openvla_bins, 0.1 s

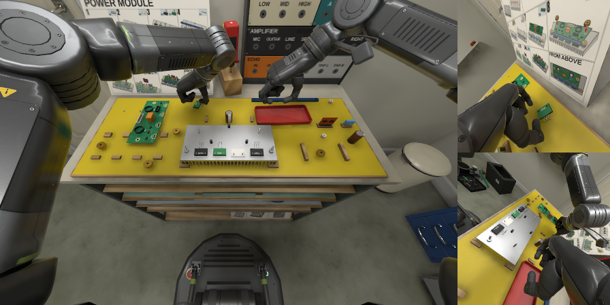R 139 -141 442, 4 53 85, -100 6 1, 15, tips 17 25 107, 17 68 108, 6 43 74, -10 41 66, -21 39 59. L -122 -182 558, 0 54 84, 96 23 -15, 17, tips 17 -24 106, 17 -70 108, 6 -43 74, -10 -40 66, -22 -39 60. Base. Head 0 45. Camera 410, 0 -54 -84

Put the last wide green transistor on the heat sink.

134 119 133 129 144 155 42 128 128 128 128 128 128 128 128 128 128 128 128 128 128 128 128 128 128 128 128 128 47 128 128 128 128 128 128 128 128 128 128 128 128 128 128 128 128 128 128 128 128
